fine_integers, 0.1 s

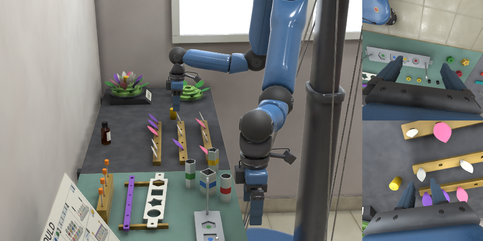R 431 -252 918, 5 2 -100, 0 100 2, 38. L 255 699 1029, 0 0 -100, 0 100 0, 94. Base. Camera 446 1746 1729, -2 -92 -40, -100 2 -1
43112,-25208,91807,-66,30947,245,3801,25533,69882,102863,1,-31411,1,9400,0,0,0

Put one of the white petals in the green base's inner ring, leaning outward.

43072,-25285,91583,-201,30949,247,3800,25538,69916,102838,1,-31413,2,9400,0,-2,1
